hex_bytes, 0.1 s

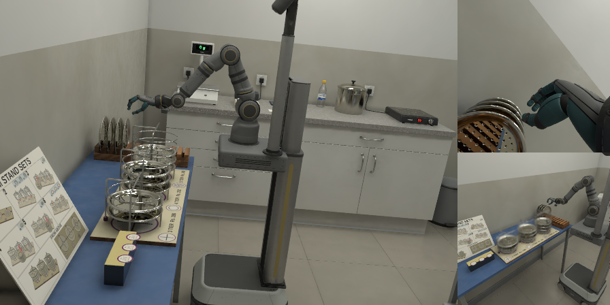R -398 458 2055, -69 72 -1, -72 -69 -2, 15, tips 13 26 104, 17 53 105, 3 53 105. Base. Camera 1511, 3 29 96, 99 -10 0

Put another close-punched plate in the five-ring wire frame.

8057E786E800800800D11800800800800800800800800800800800800
